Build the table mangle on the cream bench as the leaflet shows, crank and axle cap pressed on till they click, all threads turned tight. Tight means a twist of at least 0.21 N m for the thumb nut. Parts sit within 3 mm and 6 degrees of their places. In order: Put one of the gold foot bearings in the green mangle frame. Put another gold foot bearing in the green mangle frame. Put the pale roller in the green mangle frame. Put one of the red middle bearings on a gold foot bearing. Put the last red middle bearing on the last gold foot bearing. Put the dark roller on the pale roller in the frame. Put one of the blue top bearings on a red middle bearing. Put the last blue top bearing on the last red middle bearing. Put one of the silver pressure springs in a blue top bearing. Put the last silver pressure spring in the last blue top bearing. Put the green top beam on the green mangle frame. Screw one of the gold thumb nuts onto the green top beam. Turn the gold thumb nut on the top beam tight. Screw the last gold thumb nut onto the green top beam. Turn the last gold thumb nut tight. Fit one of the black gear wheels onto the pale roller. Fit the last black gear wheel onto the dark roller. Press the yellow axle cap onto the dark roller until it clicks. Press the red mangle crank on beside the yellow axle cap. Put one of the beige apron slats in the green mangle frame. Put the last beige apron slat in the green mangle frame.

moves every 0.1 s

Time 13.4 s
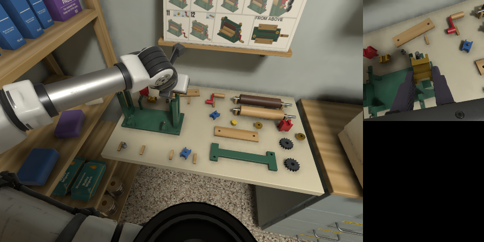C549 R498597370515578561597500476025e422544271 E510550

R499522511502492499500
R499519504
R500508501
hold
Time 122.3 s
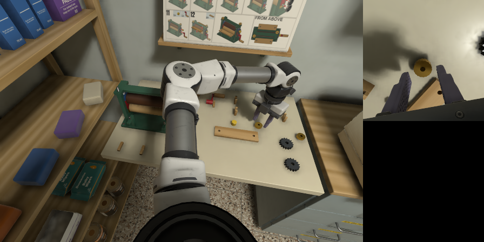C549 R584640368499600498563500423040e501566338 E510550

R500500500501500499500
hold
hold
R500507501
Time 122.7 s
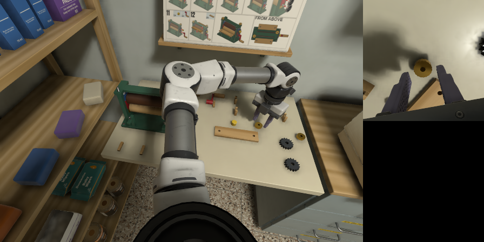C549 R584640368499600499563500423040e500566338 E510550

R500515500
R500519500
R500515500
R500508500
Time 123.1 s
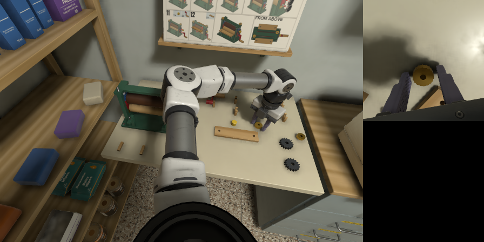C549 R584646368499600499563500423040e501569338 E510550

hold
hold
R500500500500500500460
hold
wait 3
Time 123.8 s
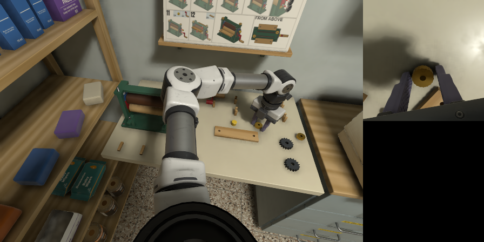C549 R584646368500600499563500423031e501569338 E510550

hold
hold
hold
R500492500
R497482499500499500500
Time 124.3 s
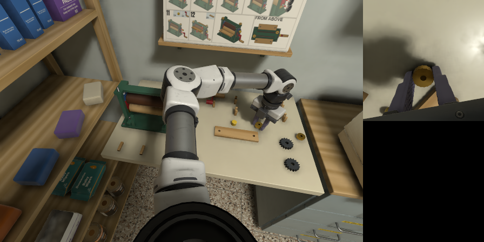C549 R584644368499600499563500423029e501569338 E510550

R487472498500495500500
R474466496500490500500
R460466494500484500500
R452467492500481500500
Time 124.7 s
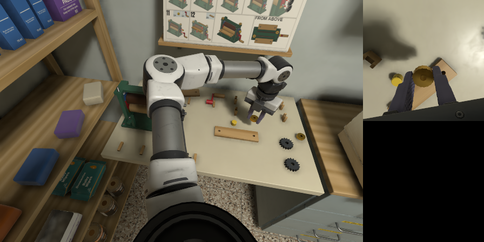C549 R572632366500600500575500434029e491561337 E510550

R449469492499480500500
R448469492499479500500
R448469493499479501500
R448469493499479501500
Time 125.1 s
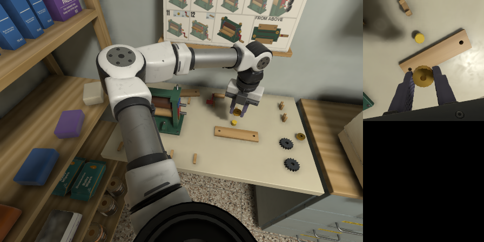C549 R552619363500600499591500458029e471551329 E510550

R447470495499480500500
R446471497500481500500
R446473499500481500500
R446474501500482501500e464497472
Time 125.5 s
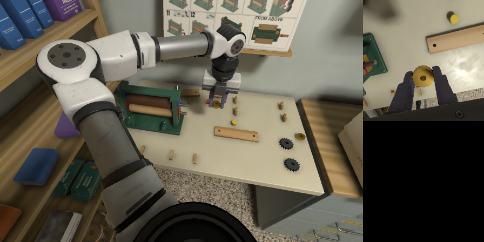C549 R530608362500600500599500484029e454543317 E510550

R445475505499482501500e465507474
R445477507499483500500e469505474
R444479509500483500500
R444481509500483500500
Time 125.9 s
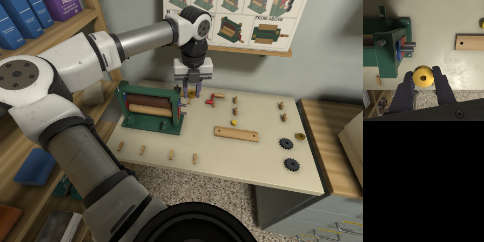C549 R508599365500600499600500508029e442544306 E510550

R442484509500482501500
R442486510500481501500
R442489510500480501500
R442491510500479500500
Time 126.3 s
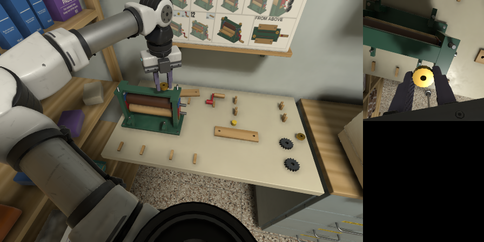C549 R485593369500600499594500534029e435542296 E510550

R442493510500479500500
R443494510500479500500
R444495510500479501500
R445496510500479501500
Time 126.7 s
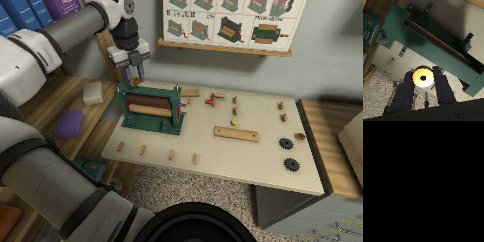C549 R462591374500600499580500560029e431541290 E510550

R446500509500480501500
R451505508500482500500
R468512506500488500500
R486515503
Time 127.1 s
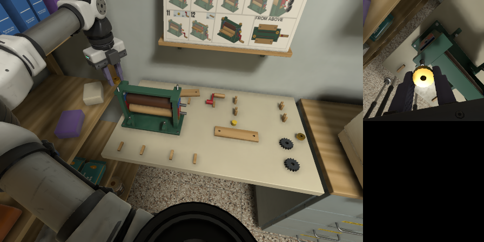C549 R446594377501600499565500576029e430543288 E510550

R497512501
hold
hold
hold
R501505500
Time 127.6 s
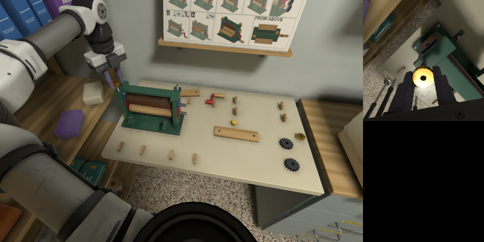C549 R445596377501600499565501576029e429544288 E510550

R501510500
R500514500
R500512500501503500500
R500507500501522500500
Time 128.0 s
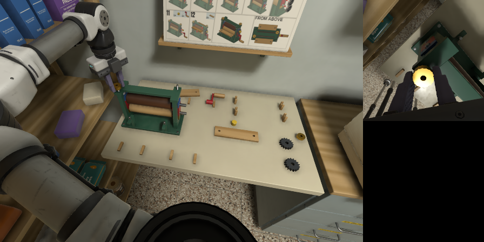C549 R445601377501600499566500575029e428546288 E510550

R500502500501543500500
R500501500500555500500
R500501500500557500500
R501501500500557500500
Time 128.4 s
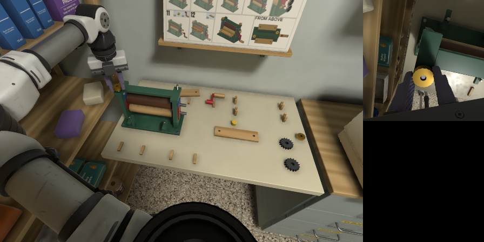C549 R445601377500600499598500518029e427549288 E510550

R501501500500557500500
R501501500500557500500
R501501500500558500500
R501501500500558500500
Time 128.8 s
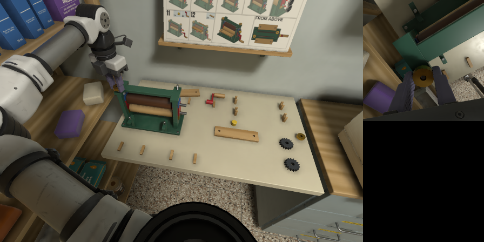C549 R445601377500600499582500443029e427553289 E510550

R502501500501558500500
R502501500501557499500
R502501500500558499500
R502501499500558500500
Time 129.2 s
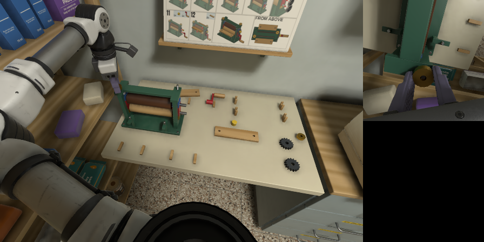C549 R445601377500600500516500401029e426555289 E510550

R502501499500558500500
R502501499500557500500
R502501499500558500500
R502501499499558500500
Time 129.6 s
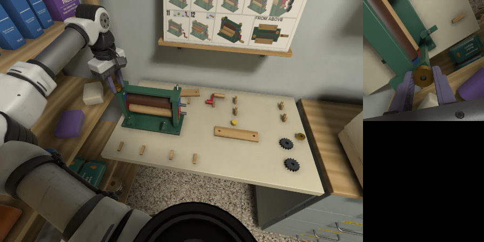C549 R445601377500600500441500419029e426558290 E510550

R502501498499558499500
R502501498499557499500
R502500498500554500500
R502500498500536500500
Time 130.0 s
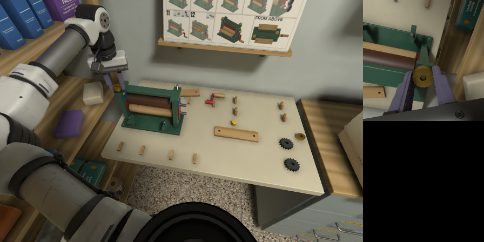C549 R445601377500600500401500484028e426559290 E510550

hold
hold
hold
R501501498499500500510
R501501498499500500508
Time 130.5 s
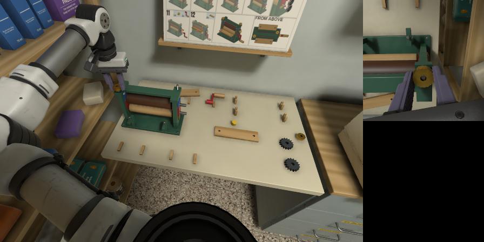C549 R445601377500600500400500498028e426560290 E510550

hold
R501500499
R501500500500488499500
R500500500500467500500e500500500
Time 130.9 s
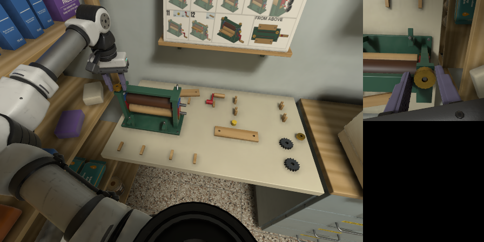C549 R445601377500600500401500488036e425560290 E510550

R500500500499451500500
R500499500499445500500
R500499500500444500500
R500500500500443500500
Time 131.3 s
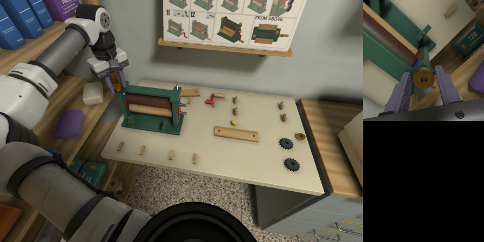C549 R445601377500600500437500423036e426558290 E510550

R500500500500444500500
R500500500500444500500
R500500500500444500500
R500500500500443500500
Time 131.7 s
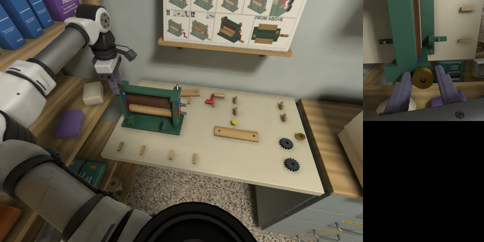C549 R446601377500600500509500400036e426556289 E510550

R500500500500444500500
R500500500500444500500
R500500500500444500500
R499500500500443500500
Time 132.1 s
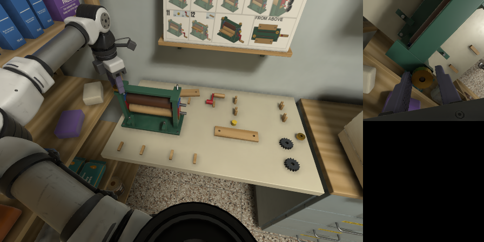C549 R446601377500600500577500436036e426554289 E510550

R499500500500444500500
R500500500500444500500
R500500500500444500500
R500500500500444500500
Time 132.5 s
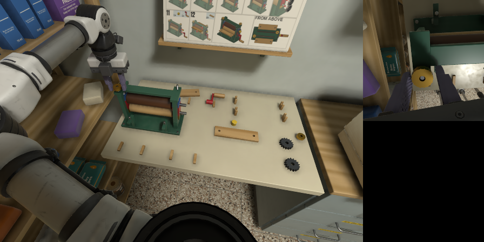C549 R445601377500600500600500508036e427550288 E510550

R500500500500444500500e501495500
R500499500500443500500
R500500500500443500500
R500500500500444500500
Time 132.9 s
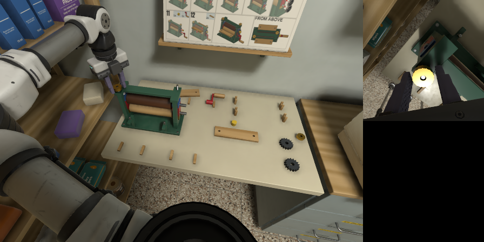C549 R445601377500600500565500576036e428548288 E510550

R500500500500444500500
R500499500500444500500
R500499500500444500500
R500500500500444500500e502495500
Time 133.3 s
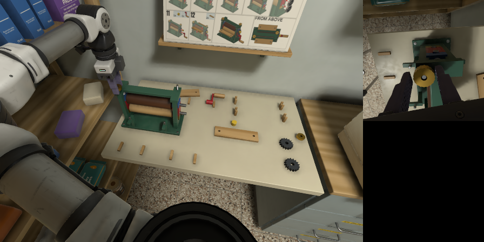C549 R445601377500600500493500600036e429543288 E510550

R500500500500454500463e499505501
R500501500500473500500
hold
R500500500500500500500
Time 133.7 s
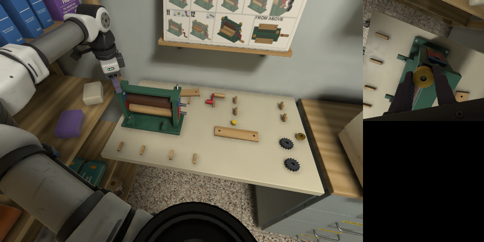C549 R445601377500600500460500592028e429544288 E510550

R501499499500515499500
R500500499500535500500
R500500499500550500500
R500500499500556500500
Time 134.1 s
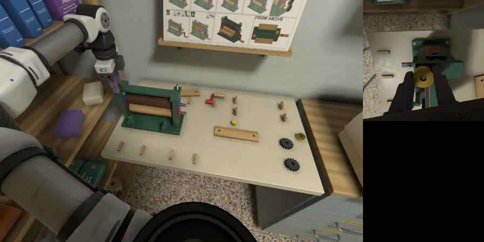C549 R445601377500600500508500600028e428546288 E510550

R501500499500556500500
R501500499500556500500
R501500499500556500500
R501500499500556500500
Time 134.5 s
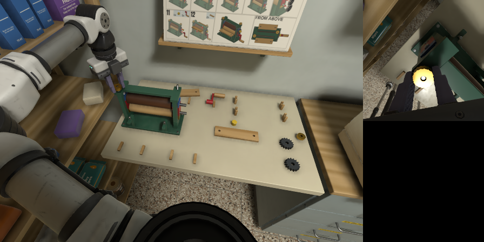C549 R445601377500600500576500565028e427550288 E510550

R501500499500556500500
R501500499499557500500
R501500499499557500500
R501500500500556500500
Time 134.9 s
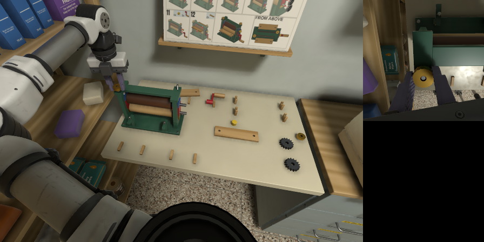C549 R445601377500600499600500493028e427553289 E510550

R501500500500556500500
R501500500500556500500
R501500500500556500500
R502500499500556499500
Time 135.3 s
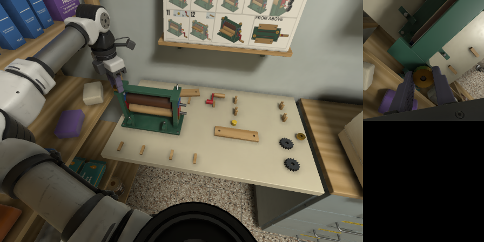C549 R445601377500600499567500426028e426555289 E510550

R502500499500556499500
R502499499500557500500
R502499499500557500500
R502499499500556500500
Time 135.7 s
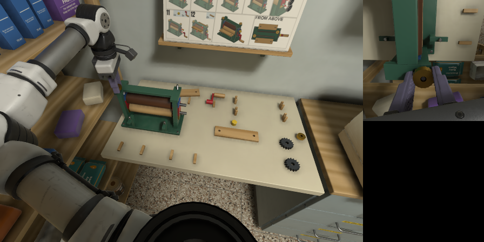C549 R445601377500600500496500400027e426557289 E510550

R501499499500556499500
R501499499500556499500
R501499499500556500500
R501499499500556500500
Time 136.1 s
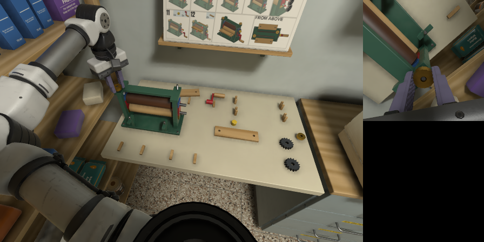C549 R445601377500600500427500431027e426559290 E510550

R501499499500556500500
R501499499500556500500
R501499499500546500510
R501499499500527500500
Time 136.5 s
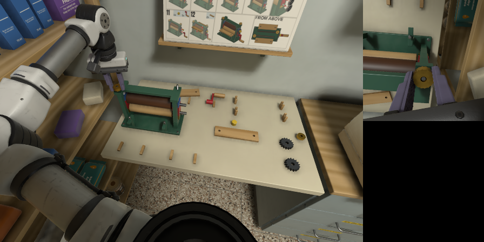C549 R445601377500600500400500493027e426561290 E510550

R501499499500511500500
hold
R501500500
hold
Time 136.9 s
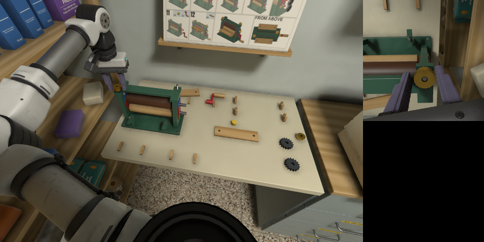C549 R445601377500600500400500498037e425561290 E510550

hold
hold
hold
R500500500500479500500
R500500500500457500500e501487498
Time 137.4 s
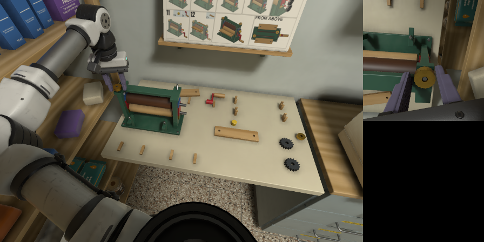C549 R446601377500600500402500480037e426561290 E510550

R500499500500445500500
R499499500500444500500
R500500500500443499500
R499500500500443500500
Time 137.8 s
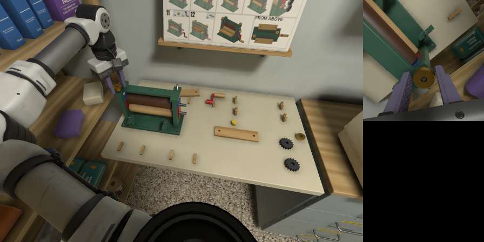C549 R445601377500600500445500417037e426556289 E510550

R500500500500444500500
R500500500500444500500
R500500500500444500500
R500499500500444500500
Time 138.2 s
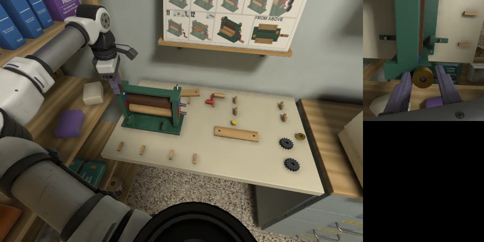C549 R445601377500600500519500402037e426554289 E510550

R500500500500444500500
R500500500500444500500
R499500500500444500500
R500500500500444500500
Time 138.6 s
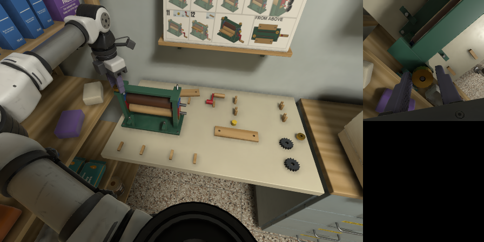C549 R445601377500600499582500443037e427550289 E510550

R500500500500443500500e501496499
R500500500500443500500
R500500500500444500500
R500499500500444500500
